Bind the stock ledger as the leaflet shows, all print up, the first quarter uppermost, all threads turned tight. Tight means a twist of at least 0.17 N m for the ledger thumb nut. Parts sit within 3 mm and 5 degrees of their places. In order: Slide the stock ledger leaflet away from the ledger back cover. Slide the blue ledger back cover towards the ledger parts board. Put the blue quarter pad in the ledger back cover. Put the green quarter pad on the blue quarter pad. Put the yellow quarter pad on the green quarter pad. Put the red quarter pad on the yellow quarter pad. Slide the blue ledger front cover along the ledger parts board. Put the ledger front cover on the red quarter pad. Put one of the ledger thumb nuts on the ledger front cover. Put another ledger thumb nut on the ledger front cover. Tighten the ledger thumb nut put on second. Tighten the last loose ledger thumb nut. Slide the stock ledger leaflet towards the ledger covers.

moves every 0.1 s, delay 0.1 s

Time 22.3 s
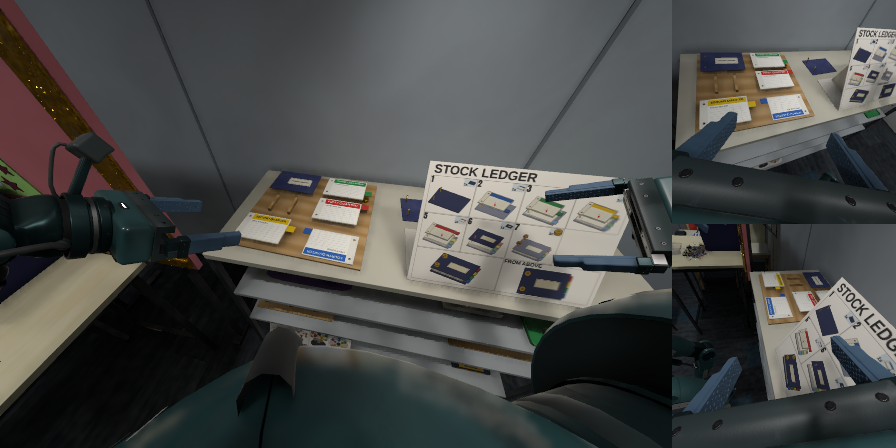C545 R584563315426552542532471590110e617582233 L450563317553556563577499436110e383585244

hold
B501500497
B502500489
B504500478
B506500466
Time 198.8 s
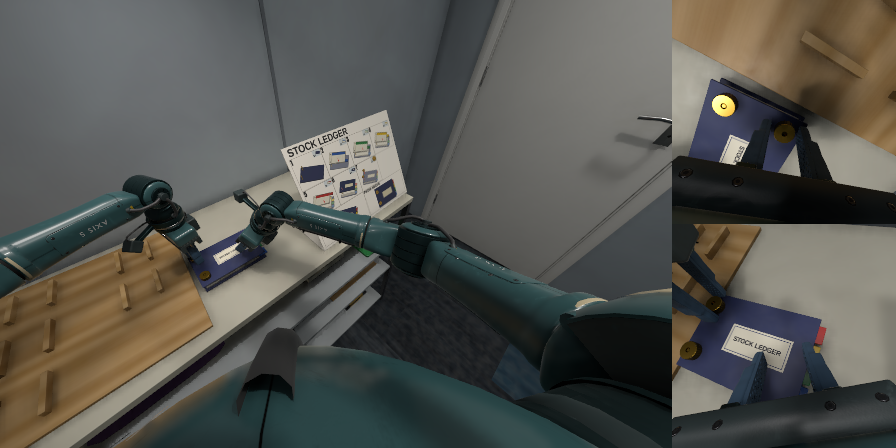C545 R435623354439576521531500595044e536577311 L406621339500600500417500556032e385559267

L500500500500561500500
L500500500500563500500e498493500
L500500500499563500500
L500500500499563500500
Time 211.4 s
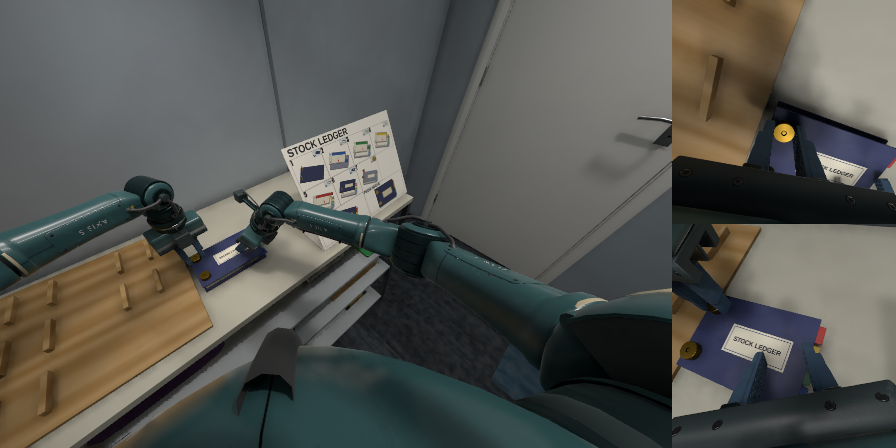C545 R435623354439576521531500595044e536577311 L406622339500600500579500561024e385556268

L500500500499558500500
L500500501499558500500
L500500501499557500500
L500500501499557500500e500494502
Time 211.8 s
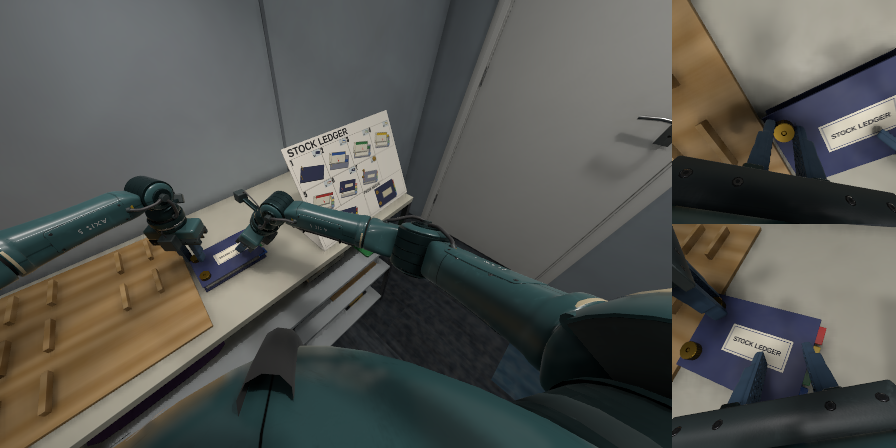C545 R435623354439576521531500595044e536577311 L406622339500600500600500494024e385556268

L500500500499557500500
L500500500499558499500
L500500500499558499500
L500500500499557500500
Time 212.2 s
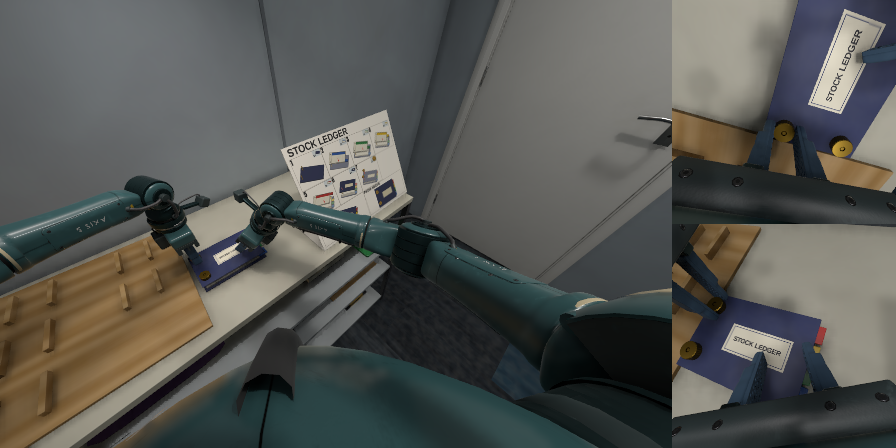C545 R435623354439576521532500595044e536577311 L405622339500600500564500423024e384554269

L500500500499558500500
L500500500499557500500
L500500500499557500500
L500500500499557500500
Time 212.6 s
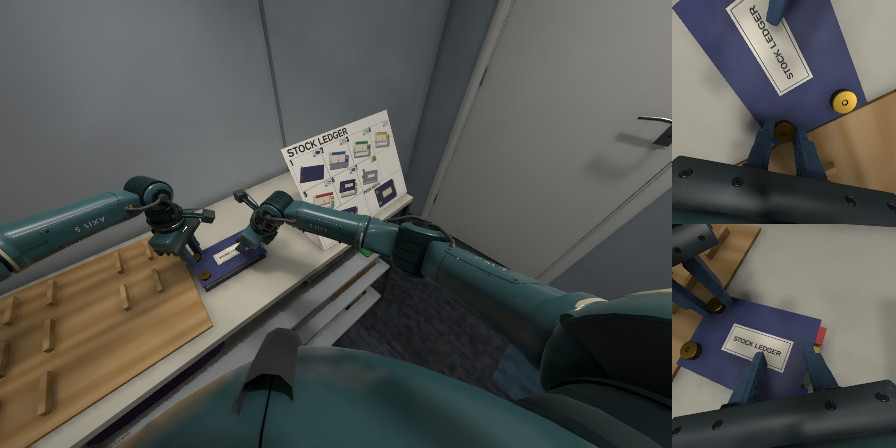C545 R435623354439576521532500595044e536577311 L405622339500600501487501401025e384553269

L500500500499557500500
L500500500499557500500
L500500500499554500500
L500500500499535500500
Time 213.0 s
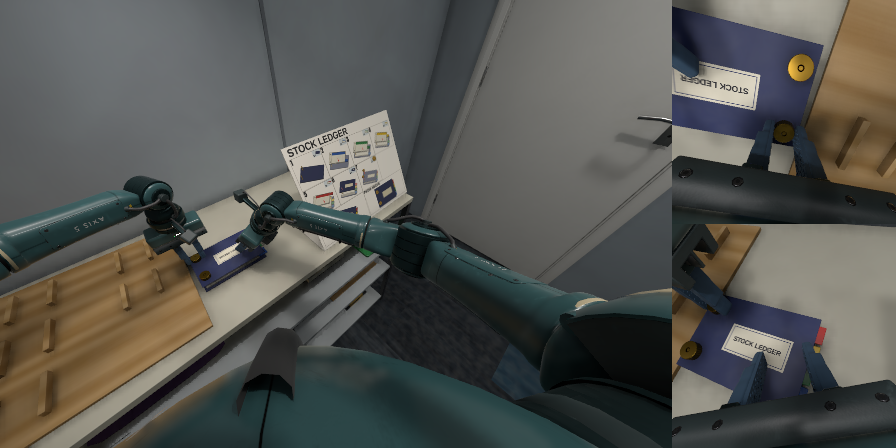C545 R435623354439576521532500595044e536577311 L406622339500600501419501441025e384553269

hold
L500500500500503500500
hold
hold
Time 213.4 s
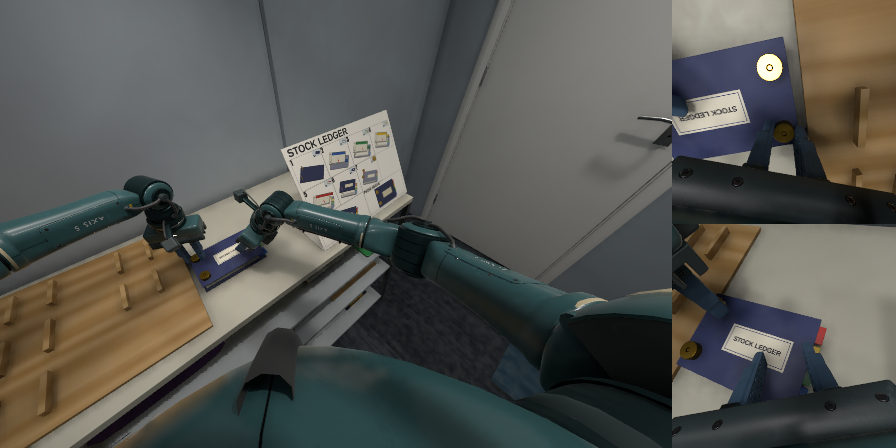C545 R435623354439576521532500595044e536577311 L406622339500600500405500469024e384552269

L500500500500511500500
L500500500499521500500
L500500500499517500500
hold
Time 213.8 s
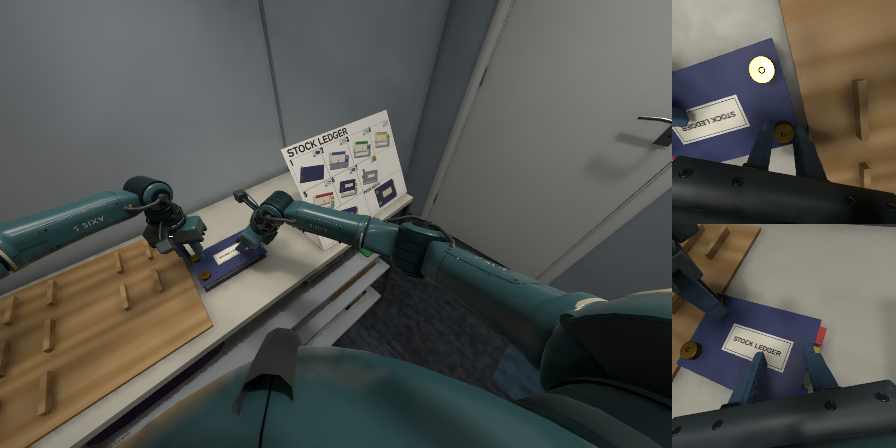C545 R435623354439576521532500595044e536577311 L406622339500600500401501483024e384552269

hold
hold
L500500500500501500540
L500500500500501500540
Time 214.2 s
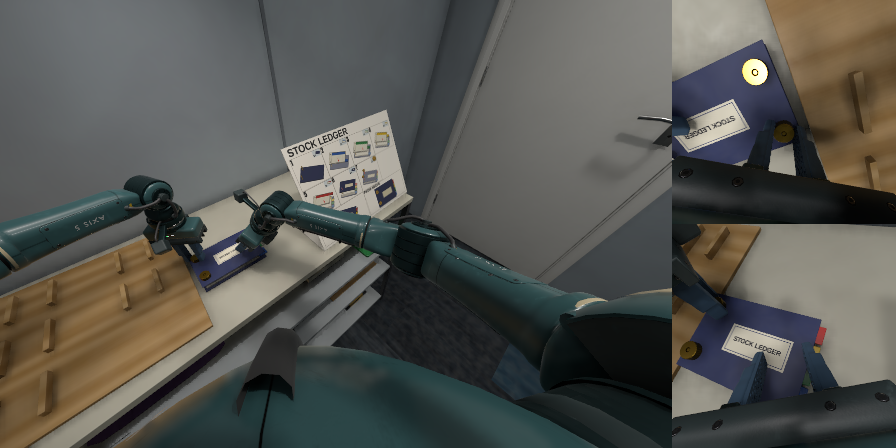C545 R435623354439576521532500595044e536577311 L406622339500600500401500489024e384552269

L500500500500501500540
L500501500500501500540
L500501500500500500540
L499501500500500500540
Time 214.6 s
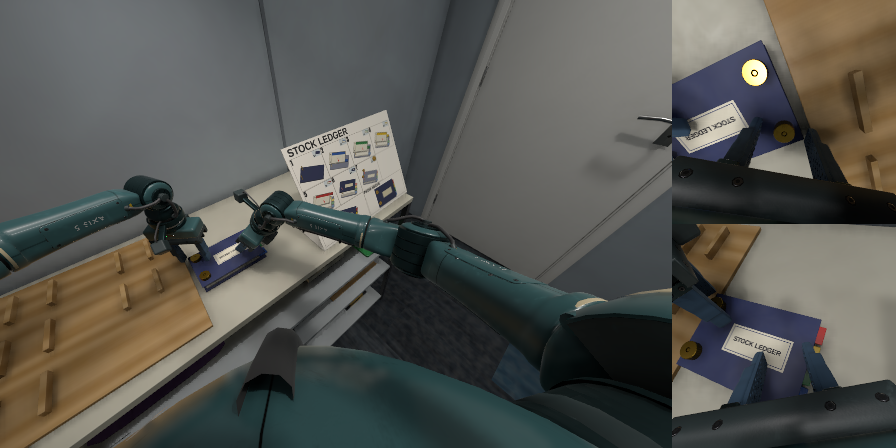C545 R435623354439576521532500595044e536577311 L406622339500600500401500490057e384552269

L499500500500500500540
L500500500500500500539
hold
L500500501
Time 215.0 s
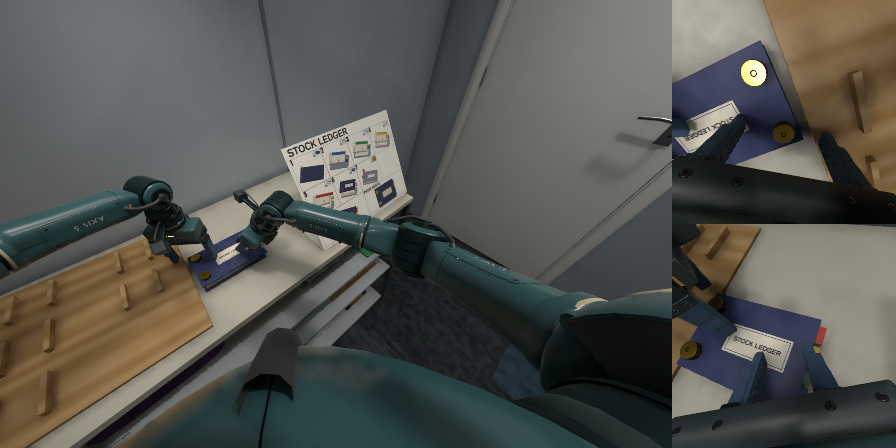C545 R435623354439576521532500595044e536577311 L406622339500600500401500490093e384552269

hold
hold
R502497498 L500494500500499500500
R504487496 L500482500499497500500
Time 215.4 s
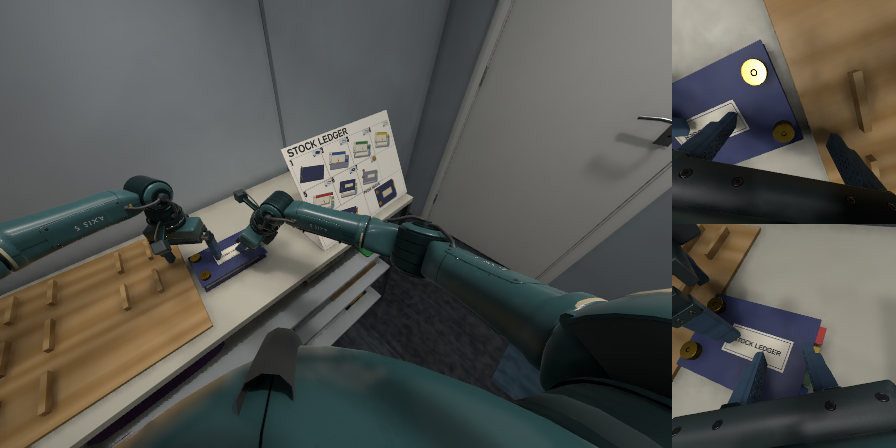C545 R435623354439576521532500595044e536577311 L406622339500600500401500490110e384552269

R510479489 L501478498498489499500
R519478480 L502484496495477498500
R527483472 L503493494493468497500
R531488467 L504496494493465496500
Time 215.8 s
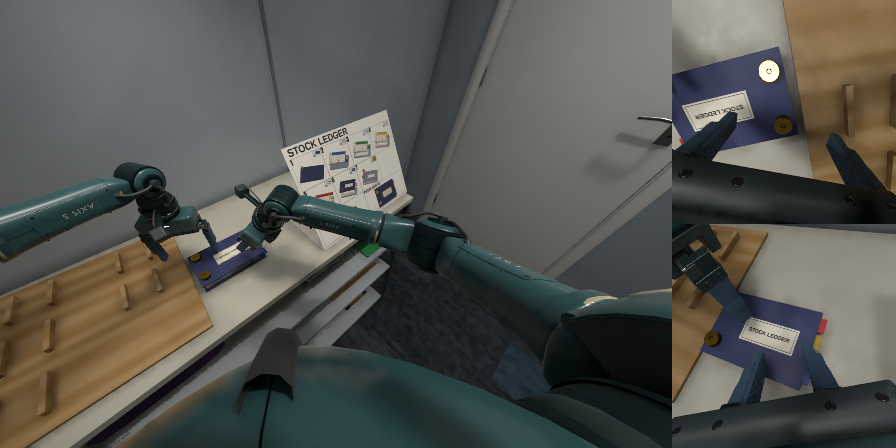C545 R441615348439576521532499595044e543576313 L406615338503600495405501468110e384550269

R534490464 L505496493493464495500
R535490464 L504497494494464495500e497498496
R538487470 L505498495495464494500
R540483478 L505498496496465493500
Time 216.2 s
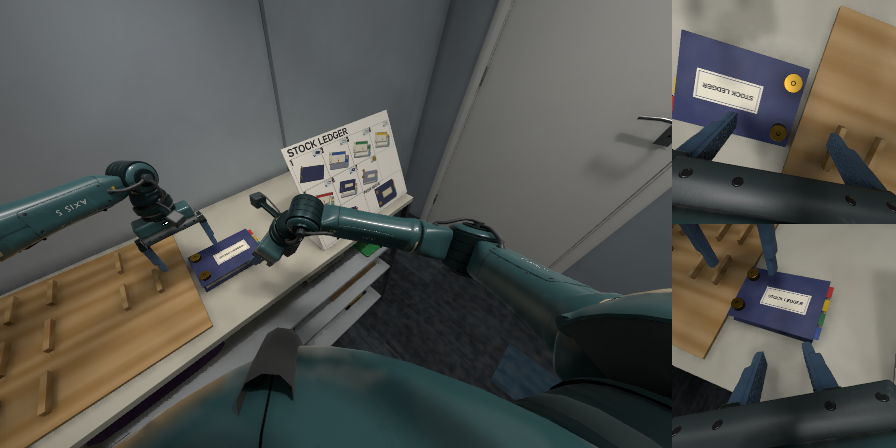C545 R455610333439576521531499595044e560579312 L408613335514598490434502425110e384550269

R543480486 L505498496497465492500
R546481491 L505498496497464492500
R548484493 L505498497498464491500
R548488493499500500500 L505499497499465491500
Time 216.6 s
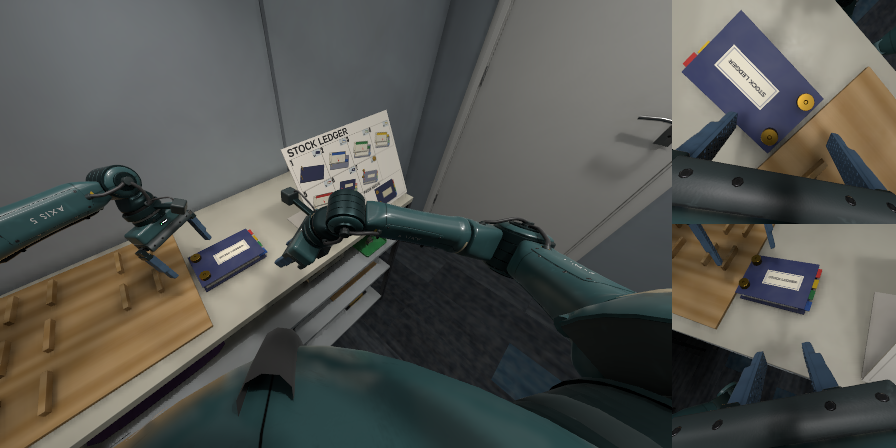C545 R474602328439576521532499595044e577576310 L410612334529596497480502402110e380551264

R548494493 L504499498500465492500
R546502494 L504500499501464492500
R539508495 L503500500502465491500
R529509496 L502501499503466492500
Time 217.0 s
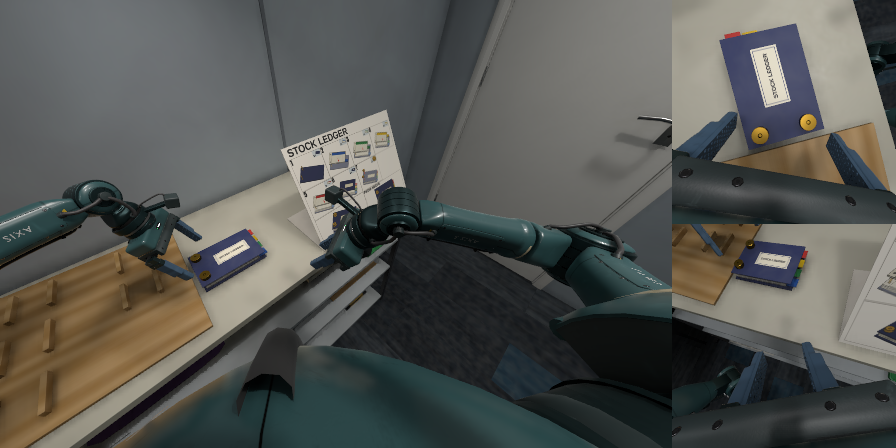C545 R493600325439576521532500595044e597572302 L412612333538591515532502405110e375552254

R517506498 L501501499503470493500e490496477
R508503500 L501501500502477494500
R502501500 L501500501502486496500
hold
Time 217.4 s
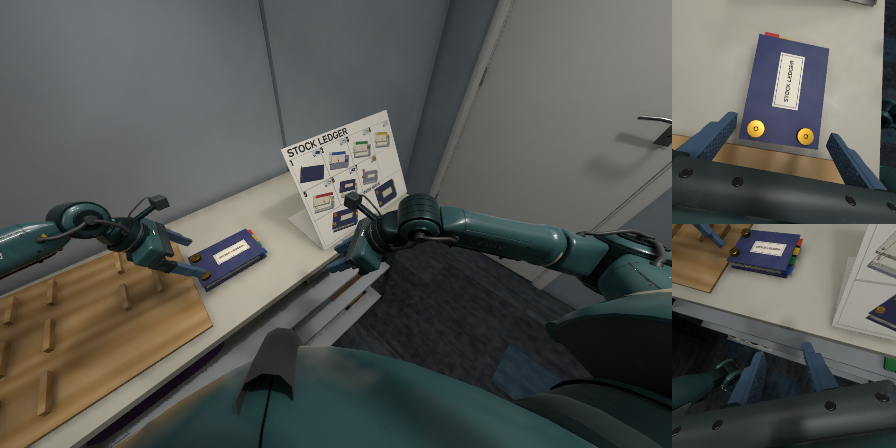C545 R500602324439576520532500595044e605569297 L412612333537587532565500424110e371551245

L500500499500499500500
hold
hold
L499511500
L499520499
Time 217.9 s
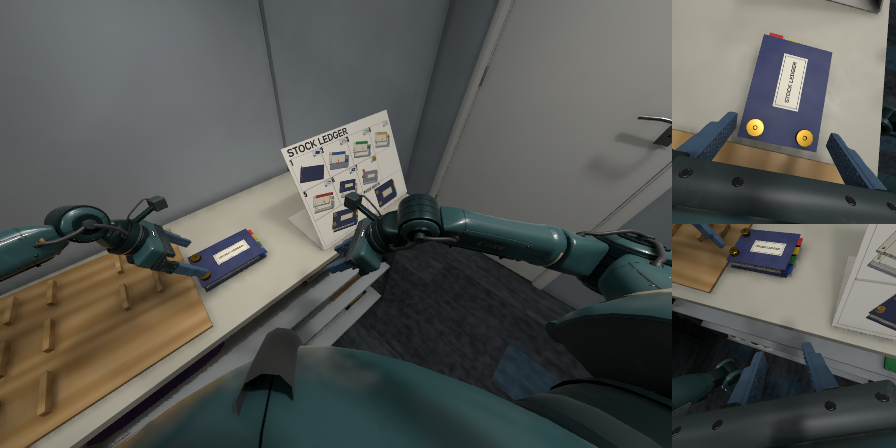C545 R500603324439577520532500595044e605569297 L413612333537587534567500426110e371551244

L499522499500501500500
L500515500
L500509500
hold
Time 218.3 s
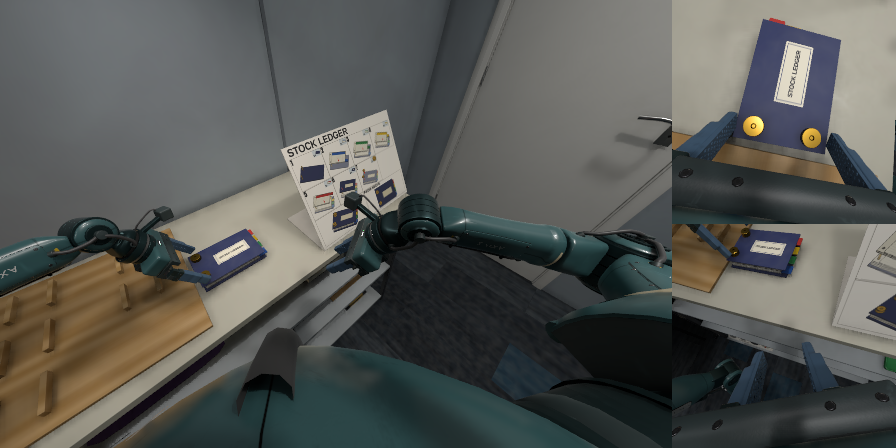C545 R500602324439577520532500595044e605569297 L412619333537586534567500426110e371554245

L500500500
hold
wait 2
L500500500500500500483
hold
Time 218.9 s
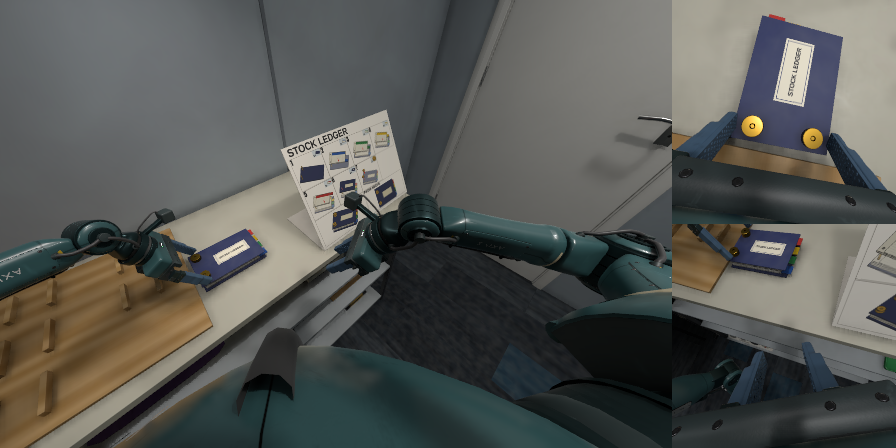C545 R499602324439577520532500595044e605569297 L412620333537587534567500426110e371555245

hold
hold
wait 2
L499500506500499500507
L497500517
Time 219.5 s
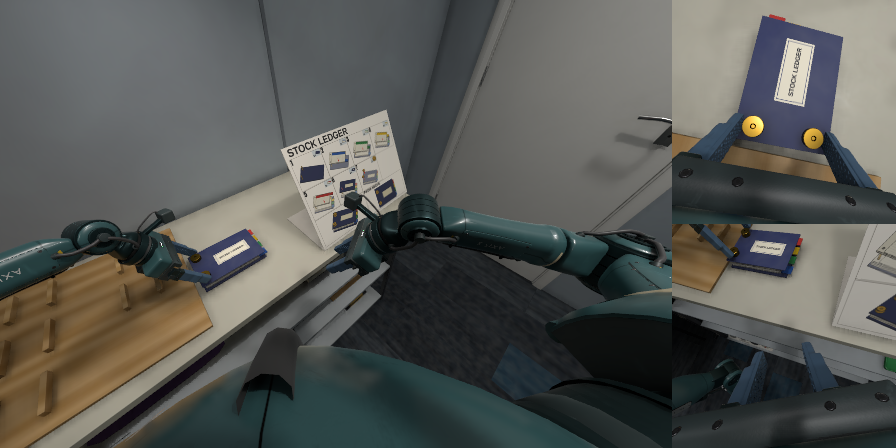C545 R500602324439577520532500595044e605569297 L412620333537587534567500426096e372555245

L496500528500498500500
L495500533500498500500
L494500533500498500500
L494500533500497500500
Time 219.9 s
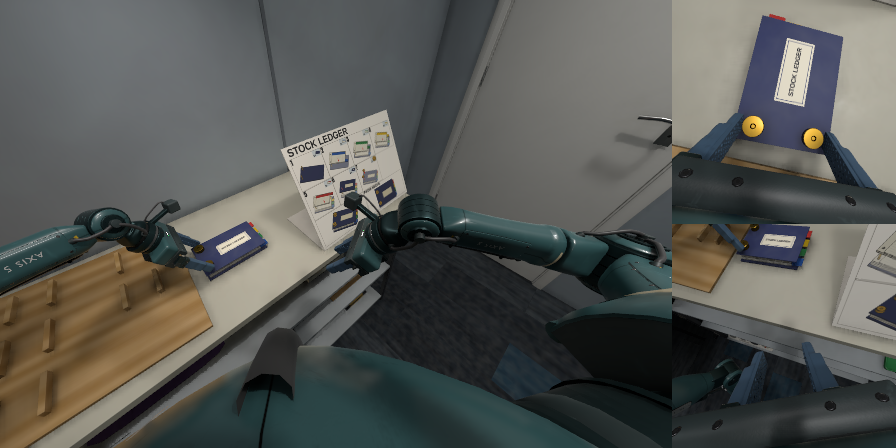C545 R500603324439577520532500595044e605569297 L411620342537587534568500427096e375556253

L495500534
L495500534500498501500
L494500534500497501500
L494501534
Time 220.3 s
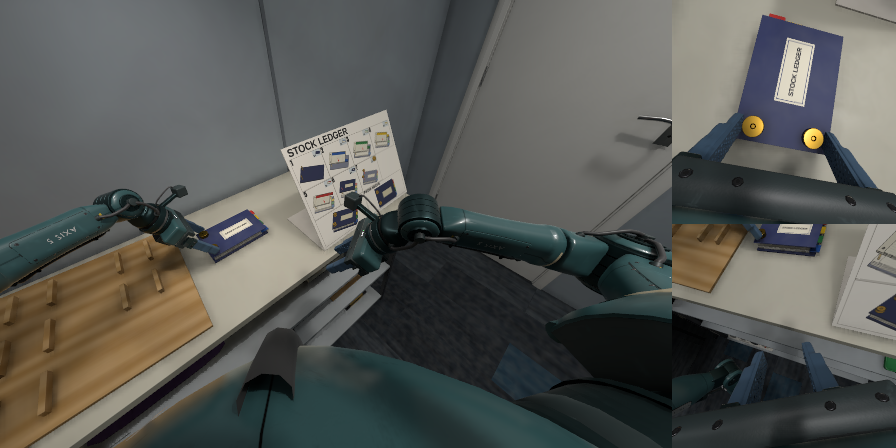C545 R500602324439577520532500595044e605569297 L408620357536587535570500429096e382558264

L494501531501498500500
L495500527501498500500
L496500519
hold
